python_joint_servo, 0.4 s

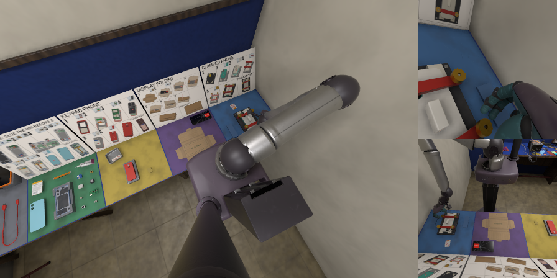R joints 82 73 20 109 3 -37 -32, 298 -389 57, 1 -3 -100, 59 -80 3, 39, tips 16 20 124, 24 74 125, 6 74 125, -10 40 66, -21 39 59. Torso joints 875. Base. Camera -7 129 932, 33 -14 -93, -39 -92 0
arm.servo_j([1.439, 1.272, 0.354, 1.902, 0.058, -0.638, -0.565])
arm.gripper.move(0.039)
arm.move_thumb(0.016, 0.020, 0.124)
arm.move_index(0.024, 0.074, 0.125)
arm.move_middle(0.006, 0.074, 0.125)
arm.move_ring(-0.010, 0.040, 0.066)
arm.move_little(-0.021, 0.039, 0.059)
torso.move(0.875)
base.move(0.000, 0.000, 0.000)

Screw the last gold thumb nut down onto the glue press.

arm.servo_j([1.660, 1.322, 0.469, 1.812, -0.506, -0.323, -0.620])
arm.gripper.move(0.012)
arm.move_thumb(0.015, 0.032, 0.124)
arm.move_index(0.024, 0.060, 0.125)
arm.move_middle(0.006, 0.062, 0.125)
arm.move_ring(-0.010, 0.040, 0.065)
